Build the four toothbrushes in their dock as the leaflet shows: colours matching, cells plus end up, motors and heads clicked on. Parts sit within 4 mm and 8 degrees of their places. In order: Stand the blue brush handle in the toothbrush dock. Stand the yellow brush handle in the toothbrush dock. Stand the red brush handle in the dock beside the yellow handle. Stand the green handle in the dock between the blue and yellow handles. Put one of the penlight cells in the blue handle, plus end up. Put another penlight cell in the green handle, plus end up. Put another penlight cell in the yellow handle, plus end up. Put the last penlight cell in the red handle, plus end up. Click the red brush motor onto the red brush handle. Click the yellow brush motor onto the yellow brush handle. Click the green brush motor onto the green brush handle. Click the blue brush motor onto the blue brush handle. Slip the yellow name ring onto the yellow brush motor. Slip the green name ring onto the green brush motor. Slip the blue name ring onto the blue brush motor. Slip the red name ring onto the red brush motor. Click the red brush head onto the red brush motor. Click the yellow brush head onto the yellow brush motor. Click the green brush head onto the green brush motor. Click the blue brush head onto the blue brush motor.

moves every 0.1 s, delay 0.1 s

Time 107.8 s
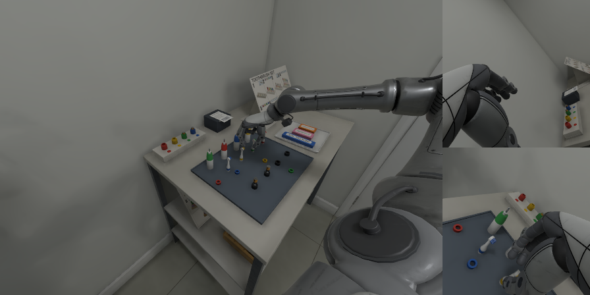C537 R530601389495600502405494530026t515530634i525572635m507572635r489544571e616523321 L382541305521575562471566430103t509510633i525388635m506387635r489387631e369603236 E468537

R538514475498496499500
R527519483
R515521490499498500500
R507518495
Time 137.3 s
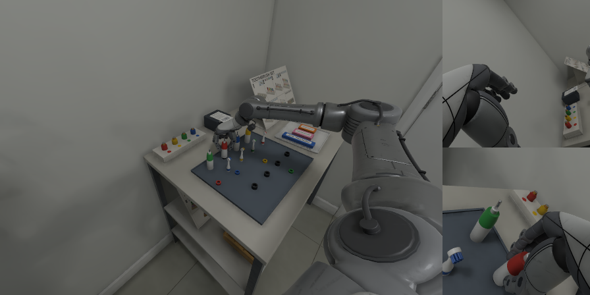C537 R500615408498600501401498517020t515531634i526567636m507567635r489544567e592552348 L382541305521575562471566430103t509510633i525388635m506387635r489387631e370603236 E468537

R479478501t502522493r500501497
R465477503t502522493r500501497
R453478505t502522493r500501497
R446481505t502524493i498487496r500501497
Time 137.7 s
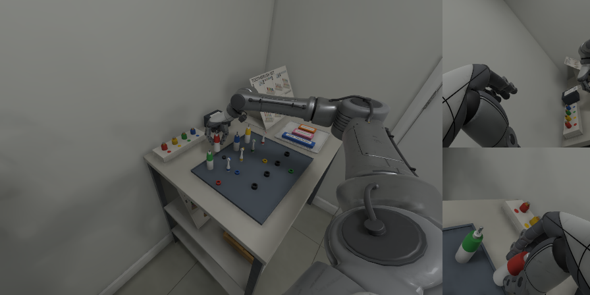C537 R489607409498600500401498516020t515531634i526567636m506567635r489545563e586551352 L382541305521575562471566430103t509510633i525388635m506387635r489387631e370603236 E468537

R445483505t502525491i498486495m500489495
R445484505t502528490i497485495m500487495r500501499e450499516
R445485506t503531488i497483494m499486494r500501499
R445487506t503530488
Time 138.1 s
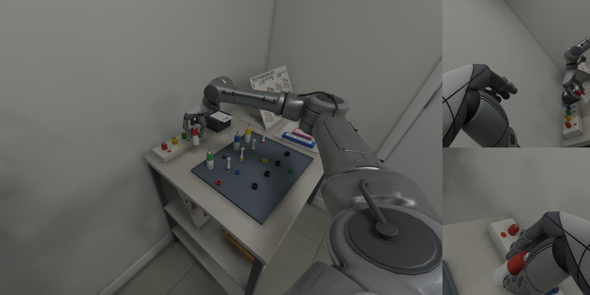C537 R463599412498600500401498516019t515532634i526567636m507567635r489546561e561551360 L382540305521575562471566430103t509510633i525388635m506387635r489387631e369603236 E468537

R444489506t503530488
R444492505t503530489
R447495505t502529489
R456502504t502529489
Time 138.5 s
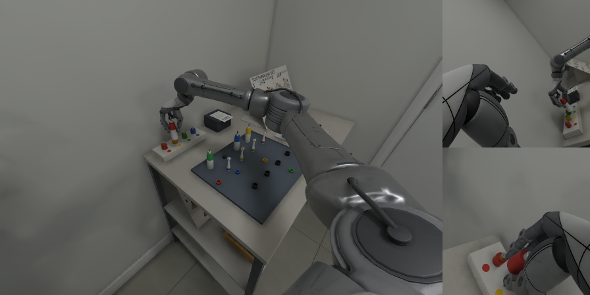C537 R442596415498600500401498516019t516532634i527567636m506567635r489546560e543551362 L382540305521575562471566430103t509510633i525388635m506387635r489387631e370602236 E468537

R467508503t502529489
R482511502t502529489
R495511500t502529489
R502508500t502526490i496484494m501488494
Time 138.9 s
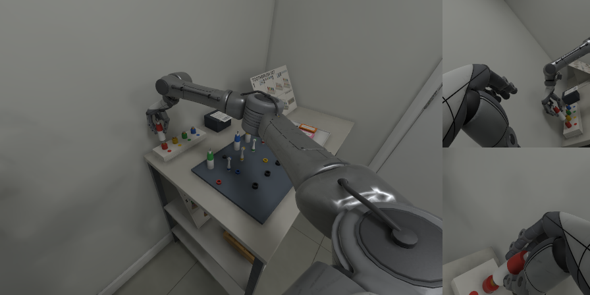C537 R430599416498600500401498516019t516532634i527567636m506567635r489546560e526552361 L382540305521575562471566430103t509510633i525388635m506387635r489387631e370602236 E468537

Rt501520494i496487496m501491496
Rt501521494
Rt501521493
Rt501522493
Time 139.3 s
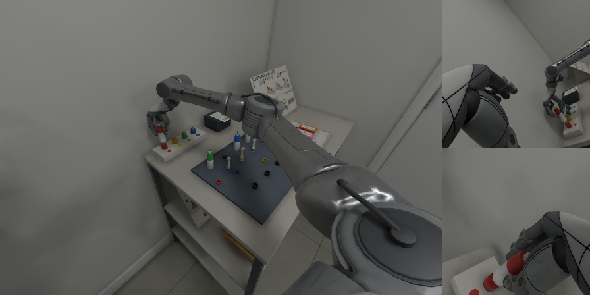C537 R430601417498600501401498516020t515531634i526567636m507567635r489546560e526554361 L382540305521575562471566430103t509510633i525388635m506387635r489387631e370603236 E468537

R501500499499500501500t501522493
R502502500498500502500t501521493
R502503500498500501500t501521493
R501504499t501521493
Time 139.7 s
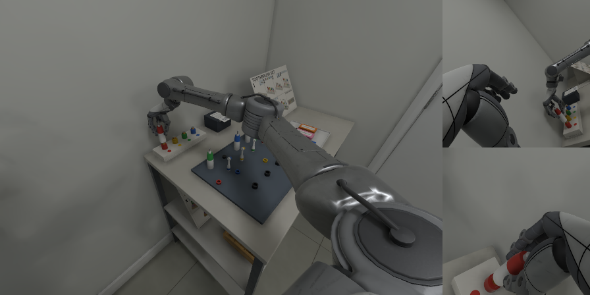C537 R430602417496600498401497517020t515532634i526567636m507567635r489546560e526555361 L382540305521575562471566430103t509510633i525388635m506387635r489387631e370603236 E468537

R501505498t501521493
R501505498t501521493
R501505499t501521493e494500499
R501505499t501521493
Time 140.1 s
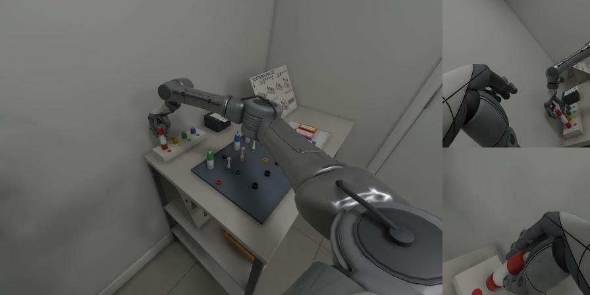C537 R430605417497600498401497517020t515531634i526567636m507567635r489546560e526555361 L382540305521575562471566430103t509510633i525388635m506387635r489387631e370603236 E468537

R501504499t501521493
R501505498t501521493
R502506498t501523493i497486495
R502508499t501526491i497484494m499488495
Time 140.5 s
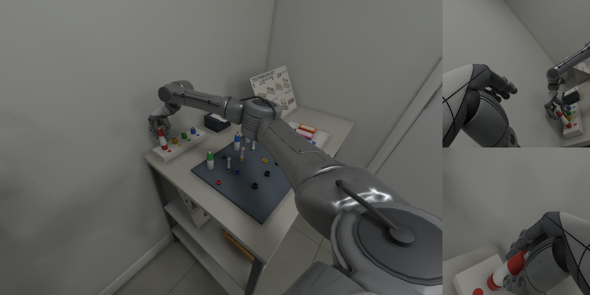C537 R430607417497600498401497517020t515532634i526567636m507567635r489546560e526556361 L382540305521575563471566430103t509510633i525388635m506387635r489387631e370603236 E468537

R501507500t501524492i497485494m500489495
R501509499t501526491i497485494m500489495
R501511499t501529490i497483494m500488495
R501513499t502530489
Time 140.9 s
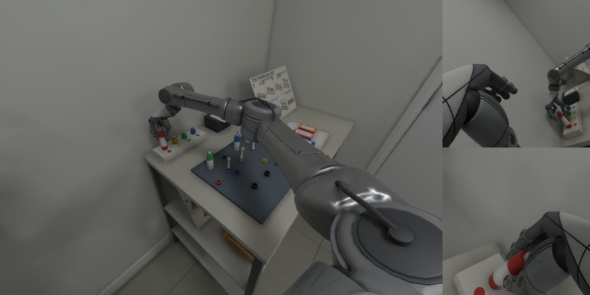C537 R430607417496600499401496516019t515531634i526567635m507567635r489546560e525557361 L382540305521575563471566430103t509510633i525388635m506387635r489387631e370603237 E468537

R502514500t503531488i497484494m499487494
R502516500t503530488
R502517499t503530488
R500501500500500500500t503530489
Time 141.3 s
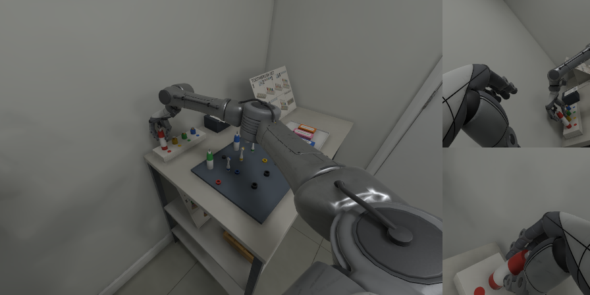C537 R429608418496600499401496517019t516532633i527567635m506566634r489546560e524558362 L382541305521575563471566430103t509510633i525388635m506387635r489387631e369603237 E468537

R501500500t503530489
Rt503530489
Rt503530489
Rt503530489
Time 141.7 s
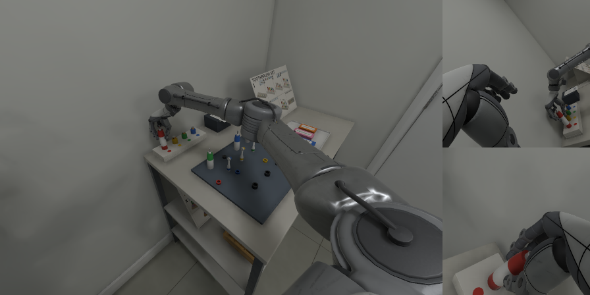C537 R430607417496600499401496517019t516532633i527567635m506566634r489546560e525557361 L382540305521575562471566430103t509510633i525388635m506387635r489387631e370603236 E468537

Rt503530489
R501502499499500500500t502522493i498489496m500491496
R501501499t500506498i499497499m500497499
R501500498t500499500i500501500m500501500
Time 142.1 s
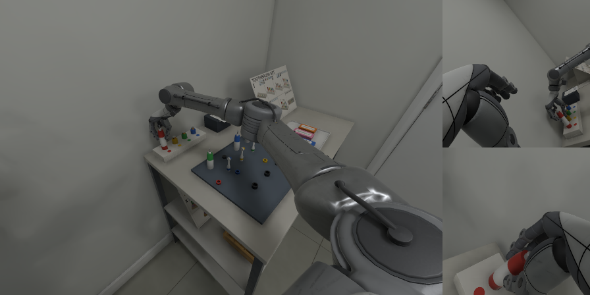C537 R430608417496600498401497517019t515531633i527567635m506566634r489546560e525557361 L382540305521575562471566430103t509510633i525388635m506387635r489387631e370603236 E468537

hold
R501497499i500501500m500501500
R501491499t500500499i500501500m500501500
R501482499t500498500i500503500m500503500
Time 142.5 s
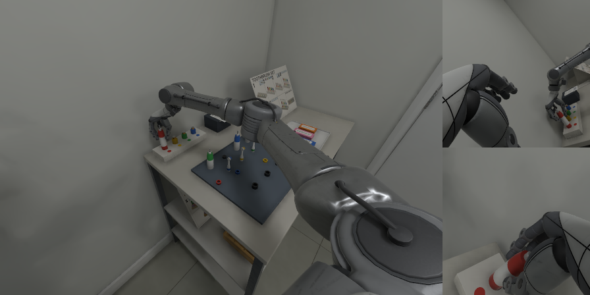C537 R430607417496600498401497517024t515529634i527569635m506569634r489546560e526556361 L382541305521575562471566430103t509510633i525388635m506387635r489387631e370603236 E468537

R501469499t499494500i499509500m500508500r500499504
R502461499t499492501i499510500m501509501r500499506
R504461499t499495501i499507500r500499506
R510468501r500499506
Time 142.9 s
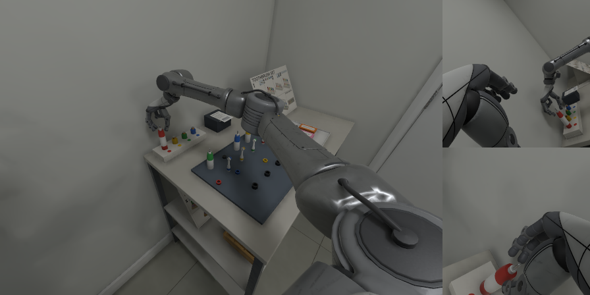C537 R430592417496600498401496517040t514522634i526579635m506577635r489545565e526550361 L382540305521575562471566430103t509510633i525388635m506387635r489387631e370603236 E468537

R525477505t500501500r500499505e513487503
R540486508500500499500t500501500m500501500r500499504e526491503
R551492511e534496502
R556496512e538500500
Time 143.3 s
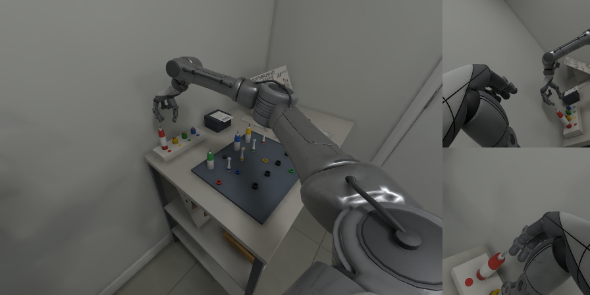C537 R442585420497600499401497517040t514523634i526579635m507578635r489544570e534546362 L382540305521575562471566430103t509510633i525388635m506387635r489387631e370602236 E468537

R557498512e537502499
R557499512e534499498
R557501512500500499500
R556502512
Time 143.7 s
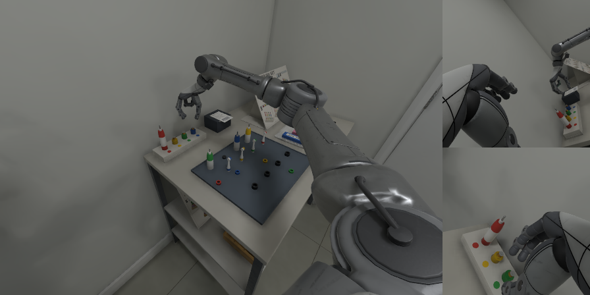C537 R469586426497600499401497517040t514523634i526579635m507579635r489544571e555546361 L382541305521575563471566430103t509510633i525388635m506387635r489387631e370603236 E468537

R555503512
R556503512
R556503511
R555504511
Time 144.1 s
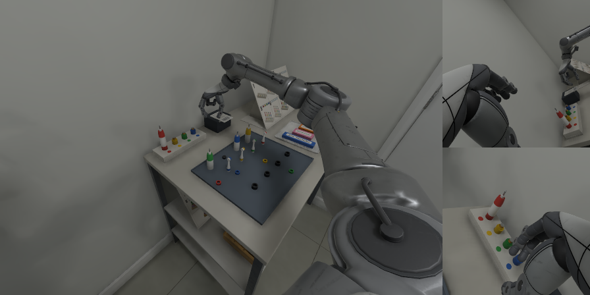C537 R490587431497600499401497517040t514523634i526579635m507579635r489544571e565547359 L382541305521575562471566430103t509510633i525388635m506387635r489387631e370603236 E468537

R555506512e515499495 Le500500501
R555507512500500499500
R554508511
R551511510
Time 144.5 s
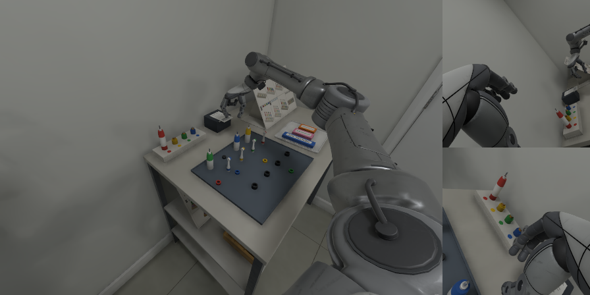C537 R513590437497600499401497517040t514523634i526579635m507579635r489544571e574546357 L382541305521575562471566430103t509510633i525388635m506387635r489387631e370603236 E468537

R544514508
R534516506
R519515503
R506512500
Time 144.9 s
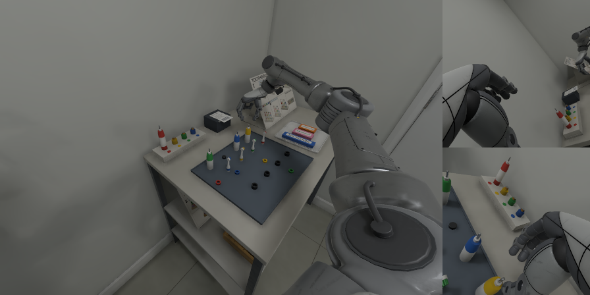C537 R530597441497600499401497517040t514523634i526579635m507579635r489544571e577549355 L382541305521575562471566430103t509510633i525388635m506387635r489387631e369603236 E468537

R500505498501500499500
hold
hold
hold
